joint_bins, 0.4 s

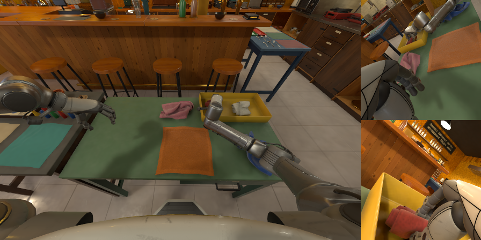R joints 34 31 -49 86 -21 -70 85, 759 -233 834, 46 -18 -87, 81 -32 49, 13, tips 16 33 135, 25 62 136, 7 63 136, -12 60 131. L joints 47 106 -55 138 107 -37 -20, 451 341 1002, 0 0 -100, -50 87 0, 71, tips 12 -8 134, 25 -94 136, 6 -95 135, -12 -95 131. Torso joints 720. Base. Head 0 50. Camera 131 2 1414, 64 0 -77, 0 -100 0

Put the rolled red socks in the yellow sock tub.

130 128 131 132 145 122 117 0 127 118 131 129 136 130 128 133 130 128 132 128 128 128 128 128 128 128 128 174 128 128 128 128 128 128 128 128 128 128 128 128 128 128 128 128 128 128
